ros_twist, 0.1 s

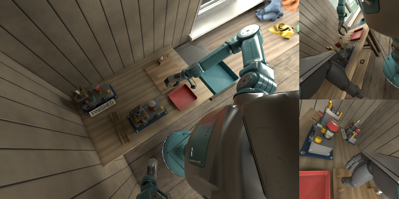R 357 -328 114, 7 2 -100, 96 29 7, 28, tips 15 25 125, 24 68 126, 7 68 126. L 280 183 173, 0 0 -100, -34 94 0, 64, tips 15 7 124, 15 -100 125, 7 -44 75. Base. Camera 303 118 993, 16 -31 -94, -92 -39 -3

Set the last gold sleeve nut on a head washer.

right_twist: {linear: {x: -0.048, y: -0.168, z: -0.097}, angular: {x: 0.02, y: -0.06, z: -0.24}}
right_gripper: {position: 0.028}
right_thumb: {thumb_x: 0.000, thumb_y: 0.000, thumb_z: 0.000}
right_index: {index_x: 0.000, index_y: 0.000, index_z: 0.000}
right_middle: {middle_x: 0.000, middle_y: 0.000, middle_z: 0.000}
left_twist: {linear: {x: 0.000, y: 0.000, z: 0.000}, angular: {x: 0.00, y: 0.00, z: 0.00}}
left_gripper: {position: 0.065}
left_thumb: {thumb_x: 0.000, thumb_y: 0.000, thumb_z: 0.000}
left_index: {index_x: 0.000, index_y: 0.000, index_z: 0.000}
left_middle: {middle_x: 0.000, middle_y: 0.000, middle_z: 0.000}
cmd_vel: {linear: {x: 0.000, y: 0.000}, angular: {z: 0.00}}
